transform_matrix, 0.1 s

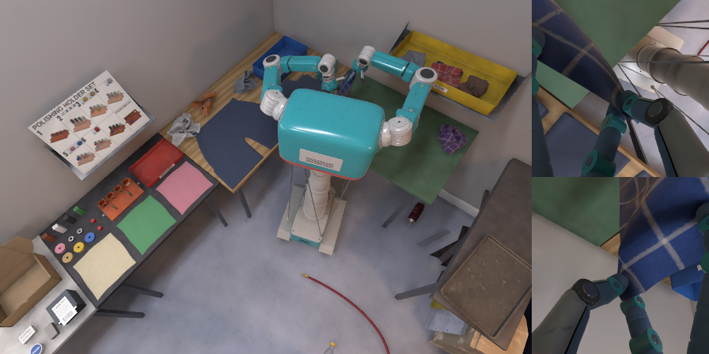R 544 -29 1119, 44 16 -88, 30 90 31, 0, tips 0 -1 123, 75 0 122, 0 6 128, -85 0 118. L 317 55 1117, -4 -23 -97, -31 -92 23, 0, tips 0 7 125, 75 0 122, 0 -1 126, -75 0 122. Base. Camera -792 -85 2350, 40 22 -89, 35 -93 -8
right matrix: -0.848 0.299 0.438 0.544 0.402 0.901 0.162 -0.029 -0.346 0.313 -0.884 1.119; gripper: 0.000; thumb: 0.000 -0.001 0.123; index: 0.075 0.000 0.122; middle: 0.000 0.006 0.128; ring: -0.085 0.000 0.118
left matrix: 0.950 -0.310 -0.042 0.317 -0.311 -0.921 -0.233 0.055 0.034 0.234 -0.972 1.117; gripper: 0.000; thumb: 0.000 0.007 0.125; index: 0.075 0.000 0.122; middle: 0.000 -0.001 0.126; ring: -0.075 0.000 0.122
base: 0.000 0.000 0.000

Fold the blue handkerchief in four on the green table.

right matrix: -0.847 0.300 0.438 0.544 0.403 0.901 0.162 -0.029 -0.346 0.314 -0.884 1.119; thumb: 0.000 0.011 0.116; middle: 0.000 -0.020 0.113; ring: -0.086 0.000 0.117
left matrix: 0.950 -0.308 -0.041 0.317 -0.309 -0.922 -0.233 0.056 0.034 0.234 -0.972 1.117; thumb: 0.000 -0.010 0.116; middle: 0.000 0.021 0.113
